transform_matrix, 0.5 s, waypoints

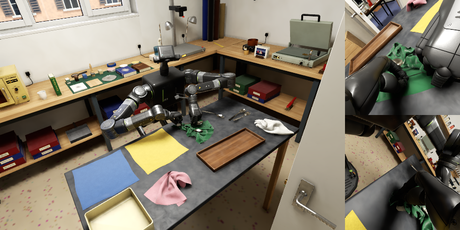R 327 -104 15, 17 26 -95, -30 93 21, 0, tips 13 47 124, 23 43 123, 6 52 128, -10 43 56, -22 42 51. L 389 -29 20, -3 -9 -100, -94 33 0, 0, tips 15 -44 123, 23 -51 126, 6 -51 125, -10 -42 56, -22 -42 51. Base. Camera 1252 -754 823, -70 46 -54, 59 80 -8
right matrix: -0.940 -0.296 0.171 0.327 -0.245 0.933 0.265 -0.104 -0.238 0.207 -0.949 0.015; gripper: 0.000; thumb: 0.013 0.047 0.124; index: 0.023 0.043 0.123; middle: 0.006 0.052 0.128; ring: -0.010 0.043 0.056; little: -0.022 0.042 0.051
left matrix: -0.325 -0.945 -0.035 0.389 -0.941 0.327 -0.086 -0.029 0.093 0.004 -0.996 0.020; gripper: 0.000; thumb: 0.015 -0.044 0.123; index: 0.023 -0.051 0.126; middle: 0.006 -0.051 0.125; ring: -0.010 -0.042 0.056; little: -0.022 -0.042 0.051
base: 0.000 0.000 0.000

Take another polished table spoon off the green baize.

right matrix: -0.940 -0.296 0.169 0.327 -0.247 0.933 0.261 -0.104 -0.235 0.204 -0.950 0.009; thumb: 0.020 0.085 0.102; index: 0.017 0.030 0.116; middle: 0.003 0.028 0.112; ring: -0.011 0.042 0.056; little: -0.021 0.042 0.051
left matrix: -0.304 -0.952 -0.028 0.396 -0.950 0.306 -0.069 0.007 0.075 0.006 -0.997 0.025; thumb: 0.016 -0.051 0.121; index: 0.022 -0.046 0.124; middle: 0.006 -0.047 0.123; ring: -0.010 -0.043 0.055; little: -0.021 -0.042 0.051
